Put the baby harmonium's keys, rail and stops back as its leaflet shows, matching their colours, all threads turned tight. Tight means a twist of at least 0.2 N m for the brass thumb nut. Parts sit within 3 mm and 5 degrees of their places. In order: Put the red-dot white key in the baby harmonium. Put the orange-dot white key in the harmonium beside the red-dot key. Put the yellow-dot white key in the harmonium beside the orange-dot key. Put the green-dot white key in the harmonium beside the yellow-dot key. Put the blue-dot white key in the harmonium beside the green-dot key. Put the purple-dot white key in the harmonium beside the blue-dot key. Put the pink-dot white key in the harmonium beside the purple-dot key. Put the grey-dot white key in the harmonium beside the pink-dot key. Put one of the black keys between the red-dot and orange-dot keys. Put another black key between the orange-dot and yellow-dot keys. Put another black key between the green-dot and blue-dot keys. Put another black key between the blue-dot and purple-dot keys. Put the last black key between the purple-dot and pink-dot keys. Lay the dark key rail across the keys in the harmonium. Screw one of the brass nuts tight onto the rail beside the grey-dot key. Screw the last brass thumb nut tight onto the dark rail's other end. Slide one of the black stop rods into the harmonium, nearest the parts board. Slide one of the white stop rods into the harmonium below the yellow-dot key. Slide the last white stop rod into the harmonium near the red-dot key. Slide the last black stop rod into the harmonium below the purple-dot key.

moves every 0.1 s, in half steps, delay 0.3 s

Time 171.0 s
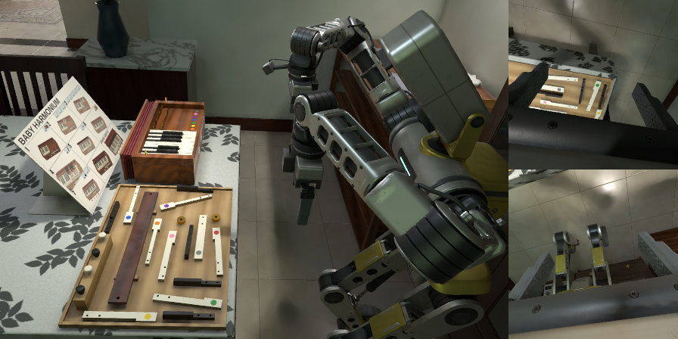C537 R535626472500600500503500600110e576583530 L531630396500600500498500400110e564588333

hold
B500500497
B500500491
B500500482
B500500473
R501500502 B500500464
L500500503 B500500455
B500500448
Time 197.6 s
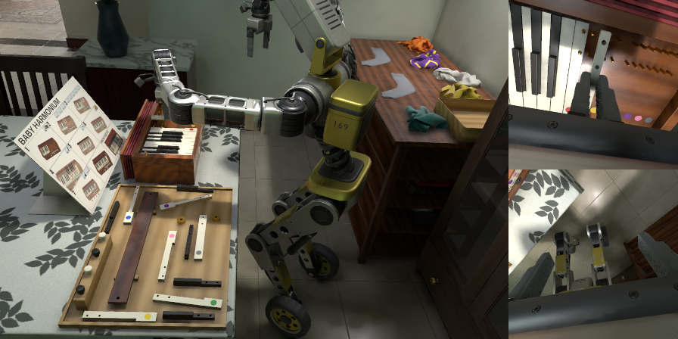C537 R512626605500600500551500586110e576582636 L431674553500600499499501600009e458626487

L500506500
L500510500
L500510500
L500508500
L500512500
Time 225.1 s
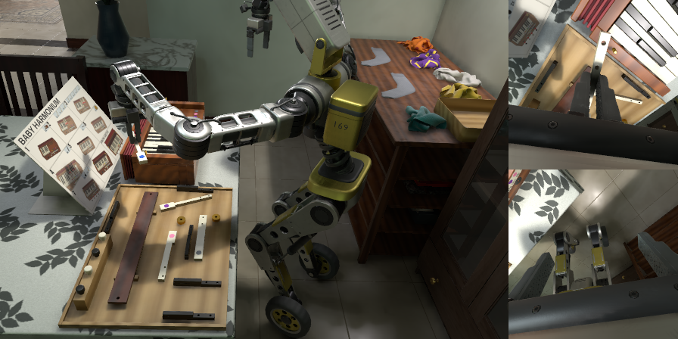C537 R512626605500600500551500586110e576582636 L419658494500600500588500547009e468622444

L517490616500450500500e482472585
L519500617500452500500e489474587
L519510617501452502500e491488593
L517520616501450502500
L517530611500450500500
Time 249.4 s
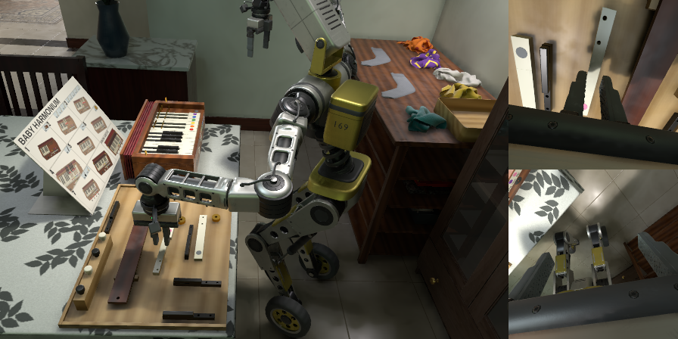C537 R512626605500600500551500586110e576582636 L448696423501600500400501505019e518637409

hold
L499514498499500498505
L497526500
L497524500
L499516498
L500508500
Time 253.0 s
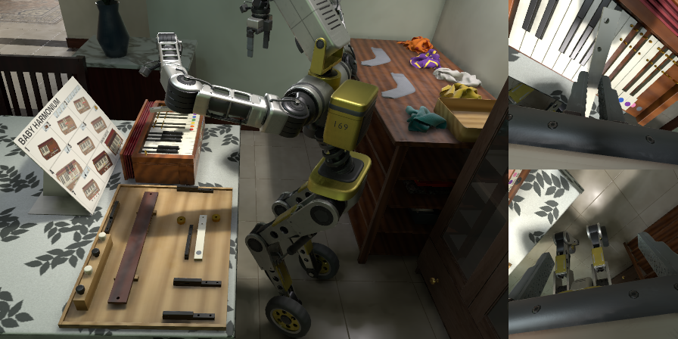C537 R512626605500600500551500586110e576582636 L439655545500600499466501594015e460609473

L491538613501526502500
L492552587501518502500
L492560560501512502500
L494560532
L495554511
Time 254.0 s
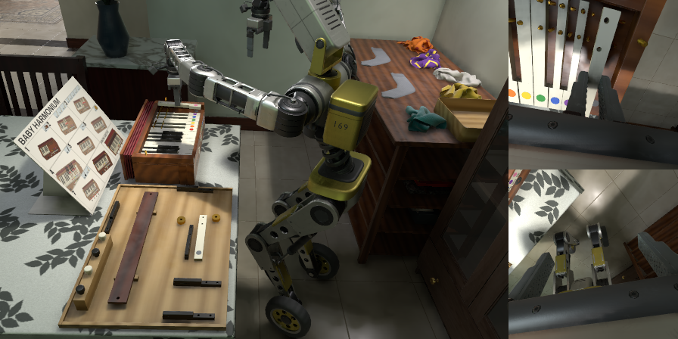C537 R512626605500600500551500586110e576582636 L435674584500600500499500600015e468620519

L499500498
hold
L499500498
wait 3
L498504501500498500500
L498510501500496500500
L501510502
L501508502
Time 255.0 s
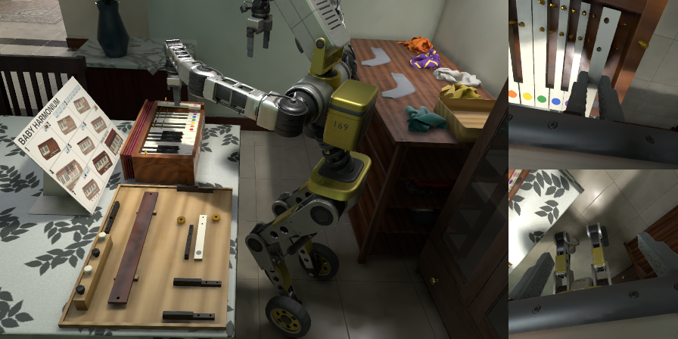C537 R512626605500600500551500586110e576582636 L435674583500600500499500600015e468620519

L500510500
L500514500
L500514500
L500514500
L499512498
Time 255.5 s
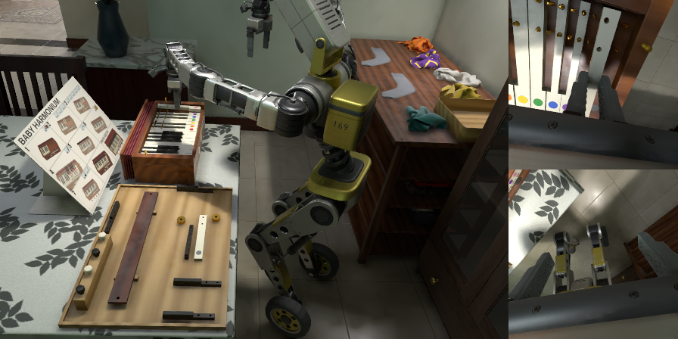C537 R512626605500600500551500586110e576582636 L435678584500600500498500600015e468622519

L499512498500502500500
hold
hold
hold
L500500500500500500510
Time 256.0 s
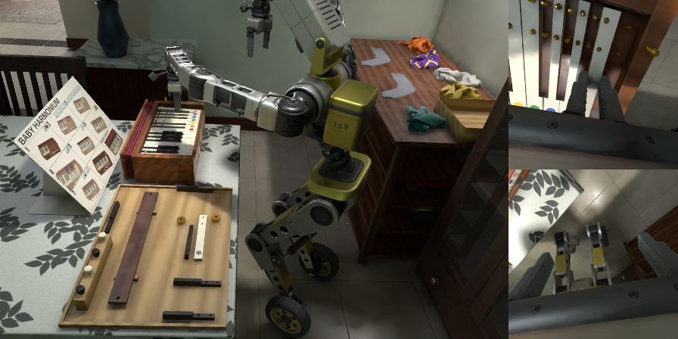C537 R512626605500600500551500586110e576582636 L435681583500600500498500600015e468623519

L500500500500500500506
hold
hold
L500484500
L499454498
L503436488500502500500
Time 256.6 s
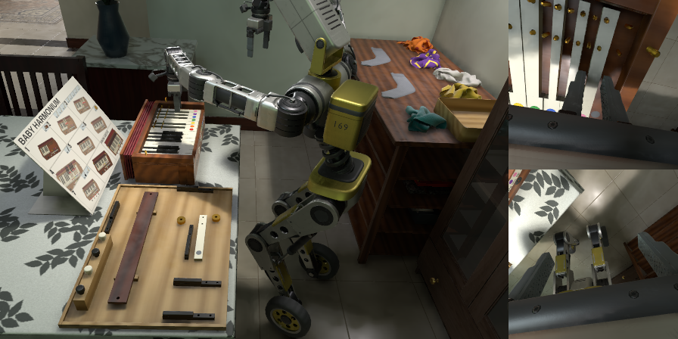C537 R512626605500600500551500586110e576582636 L435681583500600500498500600021e468623519

L508436470500504500500
L513444443500510500507
L520450416500520500500
L525458398500528500500
L528470386499534498500e479478376
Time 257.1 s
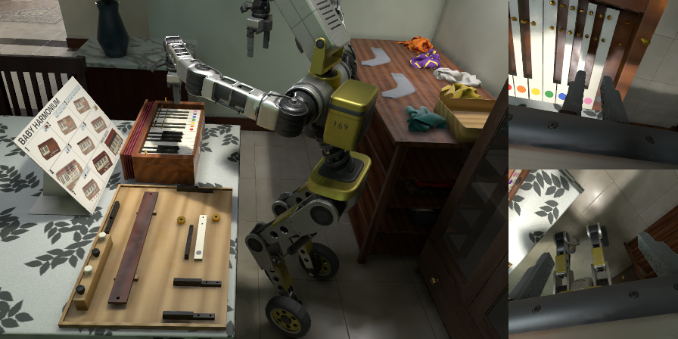C537 R512626605500600500551500586110e576582636 L436667579500600500501500600021e464615510

L531480379499538498500
L531488376499540498500
L531494376499540498500
L531498376499540498500
L531502376499540498500
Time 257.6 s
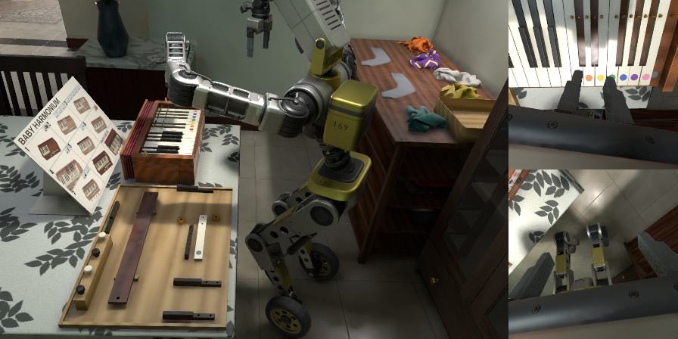C537 R512626605500600500551500586110e576582636 L443659552499600501527500596028e459610482

L531508376499542498500
L531512376497542500500
L531514376497540500500
L529518377499540498500
L529522377499540498500
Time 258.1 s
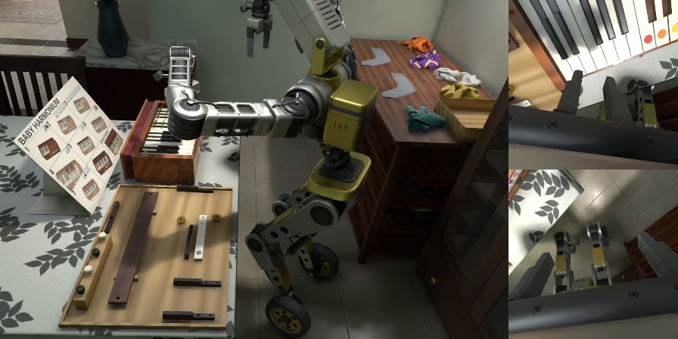C537 R512626605500600500551500586110e576582636 L452658518499600501561500579028e467615448

L529528377499540498500
L531532379499540498500
L529536380497540500500
L529540383497540500500e622546451
L528548386499540498500e625528464
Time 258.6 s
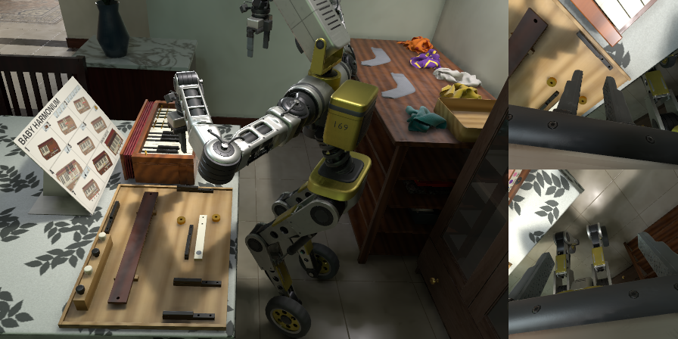C537 R512626605500600500551500586110e576582636 L461664484499600501586500551028e490626420

L527558391499540498500e620510477
L523568399497534500500e609510487
L519580417500526500500e586508497
L515584439500516500500e556504502
L508576467498508501500e528504502
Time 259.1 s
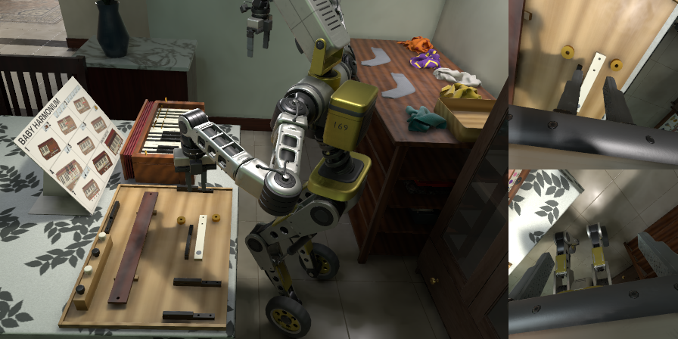C537 R512626605500600500551500586110e576582636 L469676452500600500599500515028e525634408

L502556489e510504500
L500526497
hold
hold
hold
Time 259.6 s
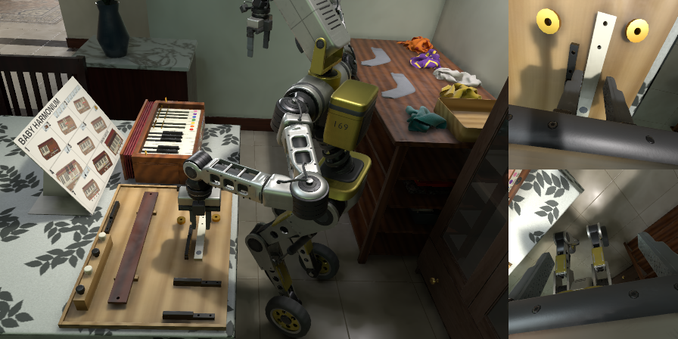C537 R512626605500600500551500586110e576582636 L473697439500600500600500501028e538636408

hold
L500500503
hold
L501500502
hold
hold
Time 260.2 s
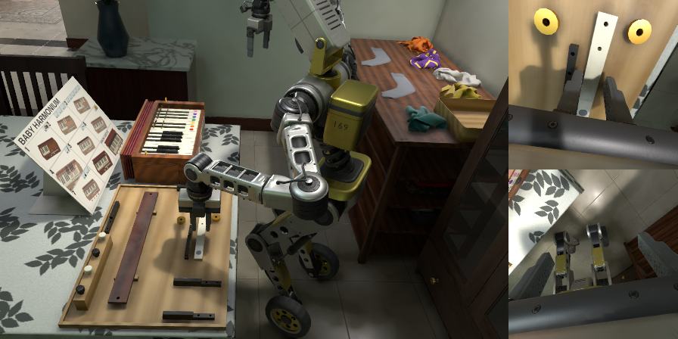C537 R512626605500600500551500586110e576582636 L473697439500600500600500502028e538636408

L500512500
L499524498
L499524498
L500516500
hold
L500502500
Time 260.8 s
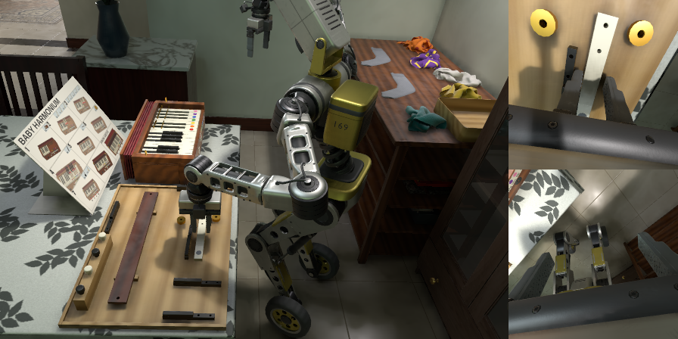C537 R512626605500600500551500586110e576582636 L473700439500600500600500502028e538636408

L500500500500502500472
L500500500
hold
hold
L500496500
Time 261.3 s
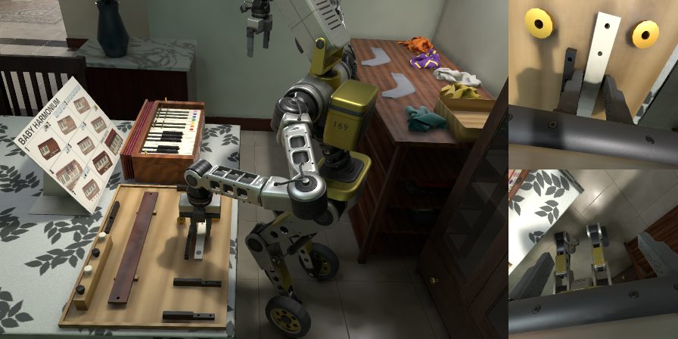C537 R512626605500600500551500586110e576582636 L473702439500600500600500501021e537635408

L500474500
L500452500e506502501
L501444502e506504501
L500450500
L500472500
L500492500
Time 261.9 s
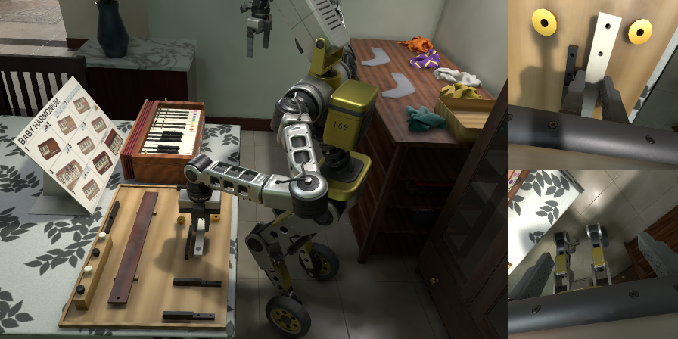C537 R512626605500600500551500586110e576582636 L473697439500600500600500501021e538635408

hold
hold
B500500495
B500500483
B500500471
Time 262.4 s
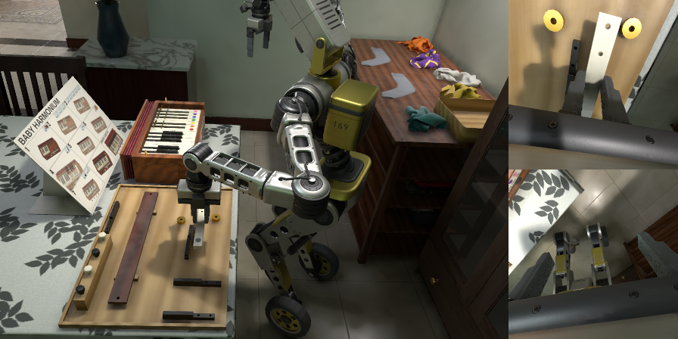C537 R512626605500600500551500586110e576582636 L473690439500600500600500501021e538635408

R501500502 B500500470
B500500482
R499500498
hold
hold
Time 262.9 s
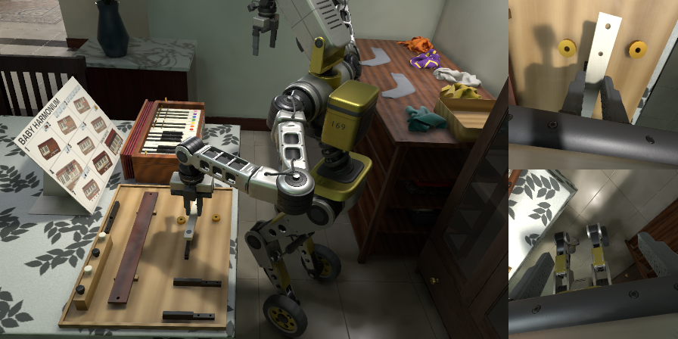C537 R518626610500600500557500582110e584582635 L467690447500600500600500493021e530635410

hold
L497468512500498500500
L494438529500494500500
L490426557500486500500
L481424583500476500500
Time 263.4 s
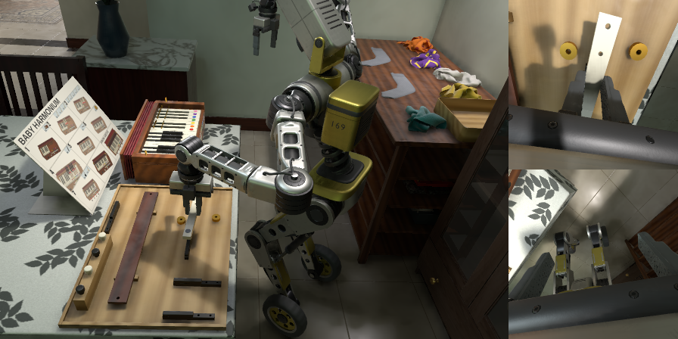C537 R518626609500600500557500582110e585582635 L467689447500600500600500493021e529635411

L477432601499466498500
L477442611500460500500
L476450616502458499500
L474456618502456499500
L474464620500456500500
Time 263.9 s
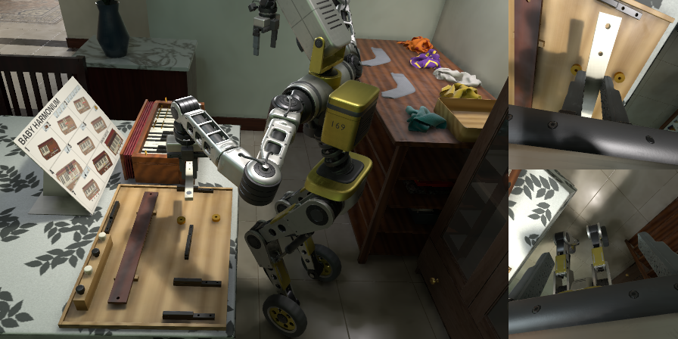C537 R518626609500600500557500582110e585582635 L462669468500600499599500515021e510631413

L474468620501456502500
L473472623501456502500
L473474623501456502500e419472606
L473480623501458502500e434468607
L473482623501458502500
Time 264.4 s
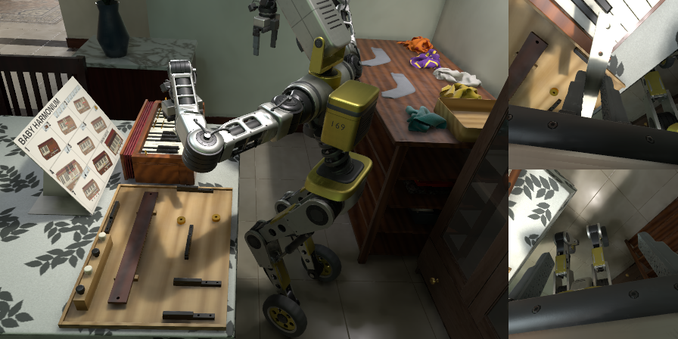C537 R518626609500600500557500582110e585582635 L454658501500600499584500554021e477624432

L472486624501456502500
L472490624501456502500
L472496624501456502500
L472502624501456502500
L471510623501456502500
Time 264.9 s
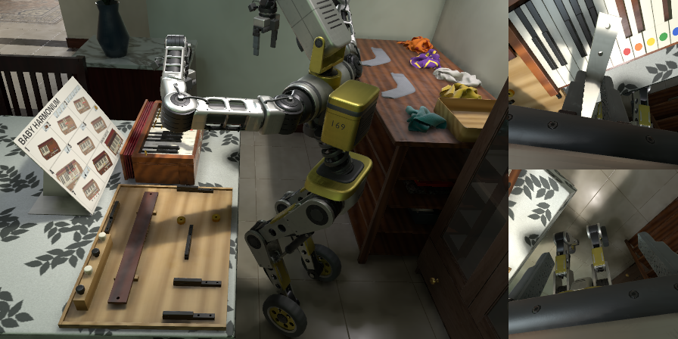C537 R518626609500600500557500582110e585582635 L447653535500600499556501583021e458617463

L471518623501458502500
L471528620501460502500
L471542613502464503500
L475558592502472503500
L481568566502482503500
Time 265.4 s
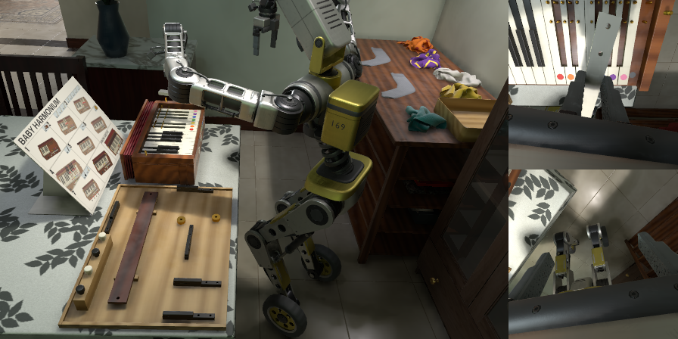C537 R518626609500600500557500582110e585582635 L438656573501600499514501599021e458614505

L487566537501492502500
L489558513
L494536502
hold
L497500500
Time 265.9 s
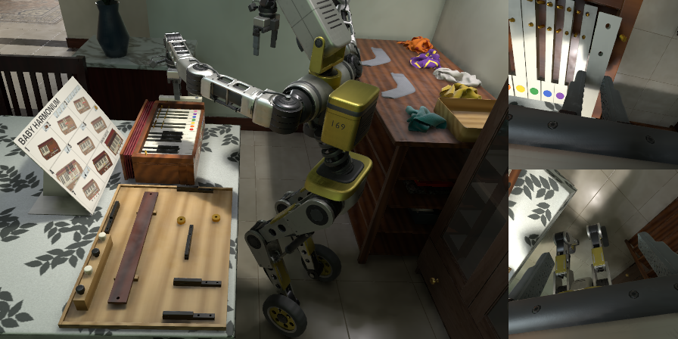C537 R518626610500600500557500582110e585582635 L435672589501600500499500600021e465621524

hold
hold
L499502498500498500500
L499506498
L500508500500498500500
L500508500
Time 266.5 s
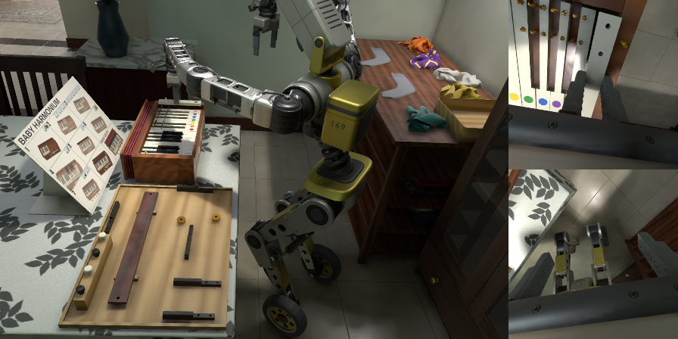C537 R518626609500600500557500582110e585582635 L434675589500600500500500600021e466623524

L500512500
L500514500
L500510500
hold
hold
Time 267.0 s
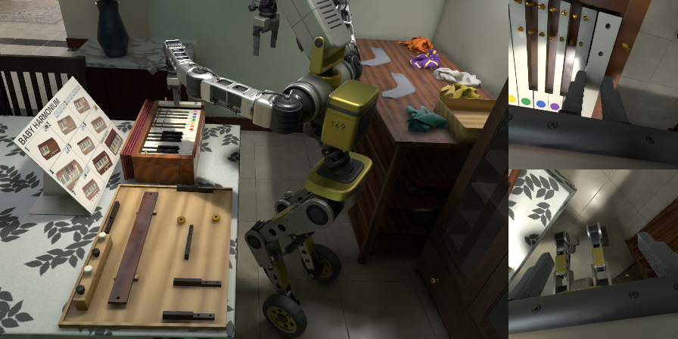C537 R518626609500600500557500582110e585582635 L434677589500600500498500600021e465624524

hold
L500500500500500500510
L500500500500500500506
hold
hold
L500484500
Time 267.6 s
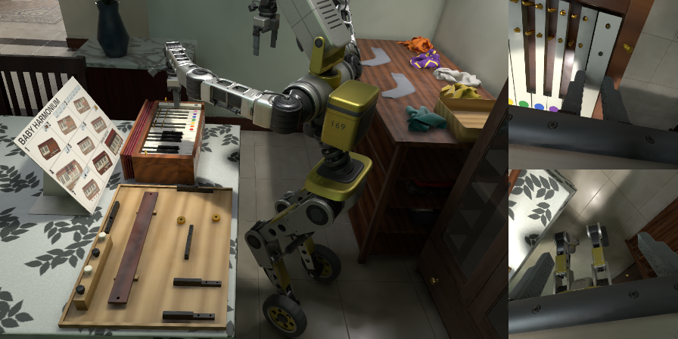C537 R518626609500600500557500582110e585582635 L434678589500600500498500600031e465625524

L499458498
L502444489500498500500
L506446474500496500500
L510452449500488500489
L513454419500476500500
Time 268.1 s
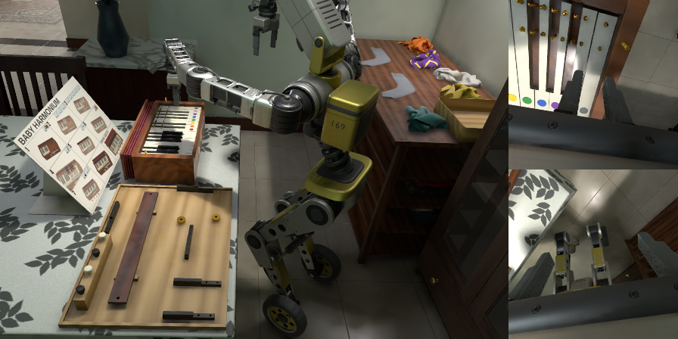C537 R518626610500600500557500582110e585582635 L434674588500600500498500600027e465622524

L515460398500466500500
L520468384500456500500e471484375
L522476378499448498500e483488371
L522484373499446498500e494496373
L520488374499444498500e506502375
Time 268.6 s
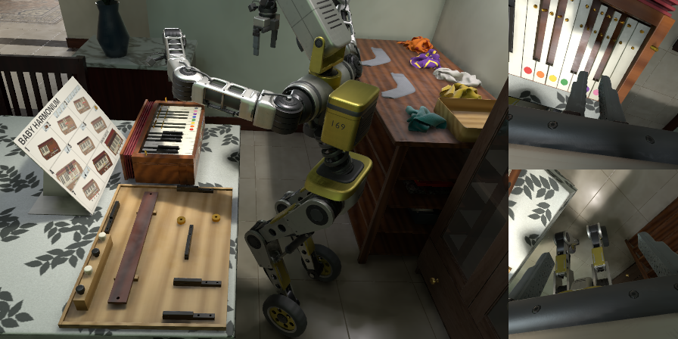C537 R518626609500600500557500582110e585582635 L437660571499600500481500598016e457616503

L522492373500444497500e516506379
L522494373500444497500e528508378
L522498373499444498500
L522500373499446498500
L522502373499446498500
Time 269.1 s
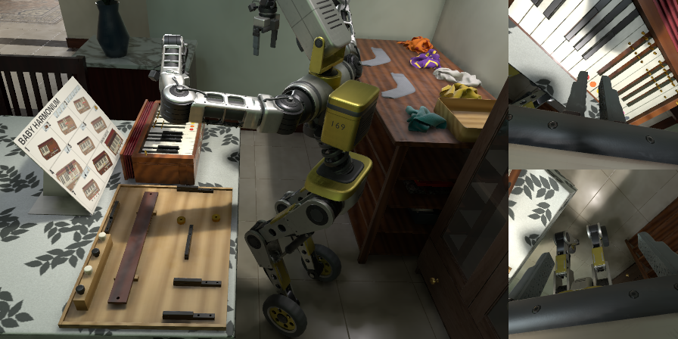C537 R518626610500600500557500582110e585582635 L444656534499600501432499573016e459616461

L520504371499444498500
L520506374499444498500
L520508374499444498500
L522508373499444498500
L522510373499446498500
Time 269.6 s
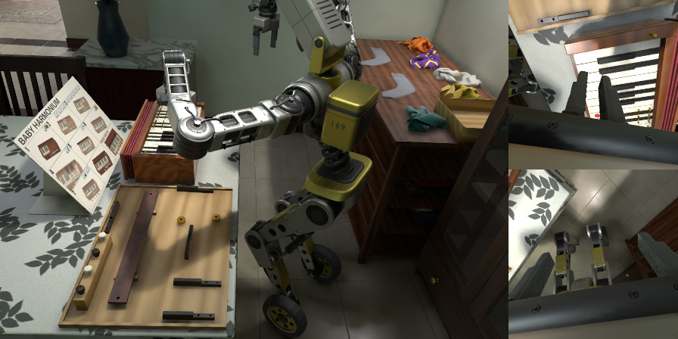C537 R518626609500600500557500582110e585582635 L450656502499600500406499534016e472621436

L520514374499446498500
L520516374499444498500e612504451
Re500500500 L522516373499444498500e619476460
L522516373499446498500e619454473
L520520374500446500500e609440487
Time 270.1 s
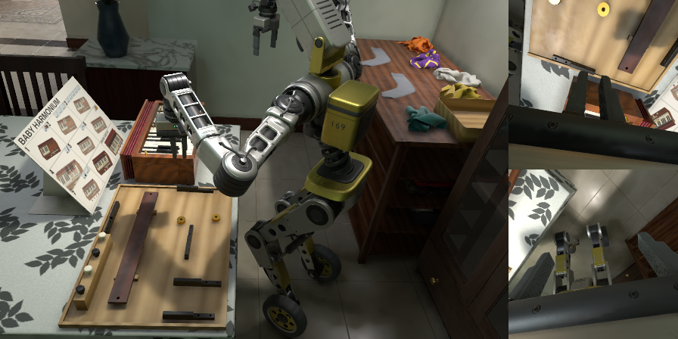C537 R518626609500600500557500582110e585582635 L456658468499600500402499482016e499630417

L518522375498446501500e593436499
L519522377498446501500
L519524377498446501500
L521530379500446500500
L522534380500446500500
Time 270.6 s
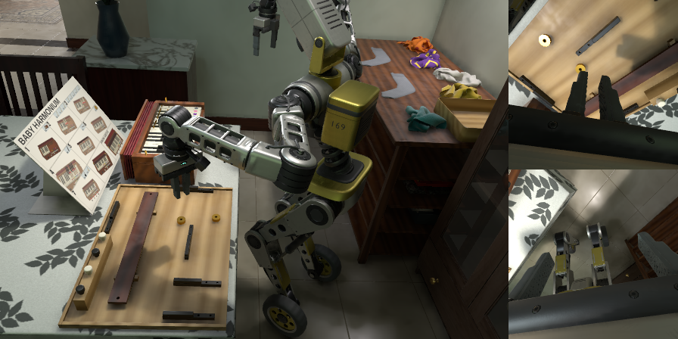C537 R518626610500600500557500582110e585582635 L462664433500600500424500435016e530618411

L520540381499444498500e512516499
L519546383499446498500
L516556389500452500500
L516564399498460501500
L511572420498472501500
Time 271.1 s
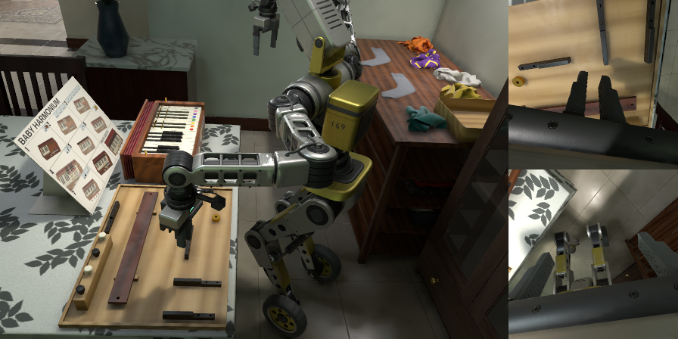C537 R518626610500600500557500582110e585582635 L468672399500600500468500405016e539618412

L506572444497484500500
L500564473497492500500e483532497
L498546494
L498522501
L498506501
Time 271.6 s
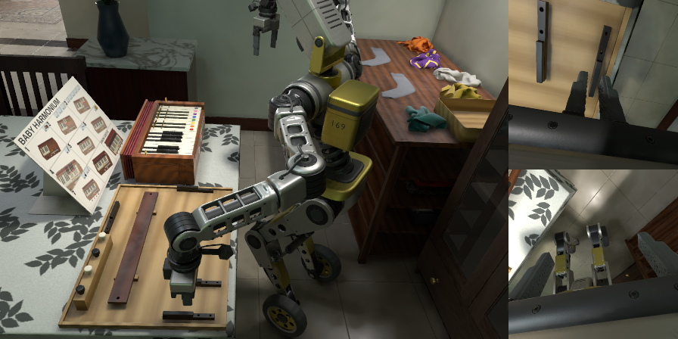C537 R518626609500600500557500582110e585582635 L473692374500600500502500400016e534626410

hold
hold
L497504502501502502500
L494510502
L496516501
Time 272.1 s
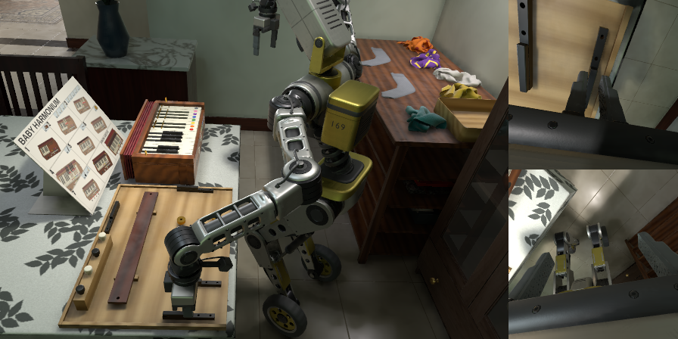C537 R518626610500600500557500582110e585582635 L473696373500600499502499400016e533627410

L498518501
L500518500
L500514500
L500508500
L500502500500500500484
